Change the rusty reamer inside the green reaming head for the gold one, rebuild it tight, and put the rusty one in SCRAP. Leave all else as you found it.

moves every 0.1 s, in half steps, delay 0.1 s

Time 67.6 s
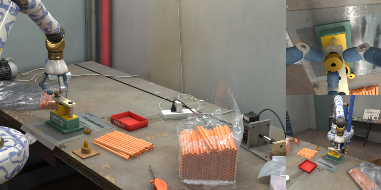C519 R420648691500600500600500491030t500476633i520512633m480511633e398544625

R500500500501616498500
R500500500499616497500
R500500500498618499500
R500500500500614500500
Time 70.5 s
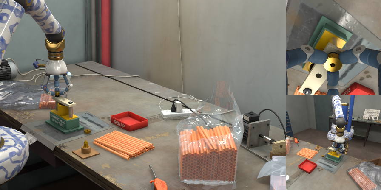C519 R420648691500600500567500574020t500482632i515509632m484508632e405545623

R501498498500378500500
R500498500500378500500
R500498500499378502500i493494495
R500498500499378502500
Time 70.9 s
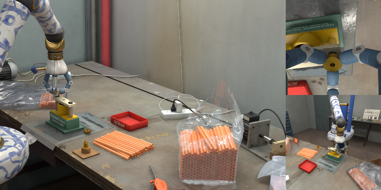C519 R420648691500600500485500599020t500482632i515509632m484508632e410546621

R500498500502378501500e538512488
R500498500502378501500
R500496500502378501500
R500498500500378500500
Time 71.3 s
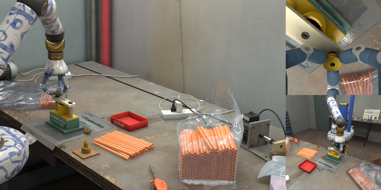C519 R420648691500600500414500551020t500481632i515508632m484508632e418549619

R500498500500378500500
R499498502502378501500
R499498502502378501500
R499496502502382501500
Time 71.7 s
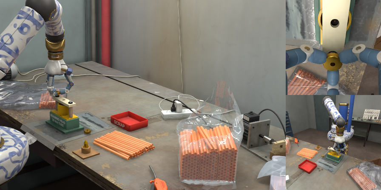C519 R420648691500600500406500465020t500481632i516508632m485508632e425552617

R499498502500404500500
R499498502500430500500
R499498502500462500500
hold
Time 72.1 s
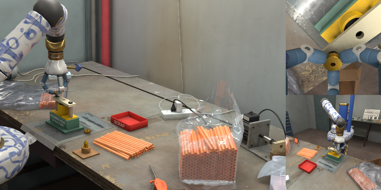C519 R420648691500600500451500413020t500482632i516508632m485509632e430556616

hold
R500500500500500500500
hold
hold
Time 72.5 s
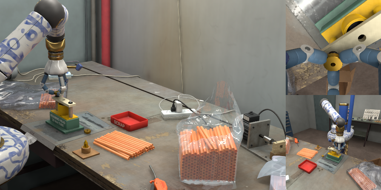C519 R420648691500600500457500410020t500482632i516509632m485509632e431556616

hold
R500500500500500500500
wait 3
Rm507496496
R499498502500502500500t500502499i496497498m503498498
R499496502500508500500t500499500i500500501m501500500
R499496502500524500500i501500500m499500500
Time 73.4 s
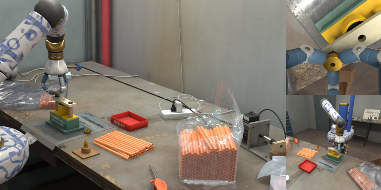C519 R420648691500600500456500410020t500482632i516509632m484509632e430556616

R499498502500544500500t500498500i501501500m499500500
R499500502500574500500t500498500i501501499m498500499
R500500500500602500500t500497500i502502499m497501499
R498500499500614500500
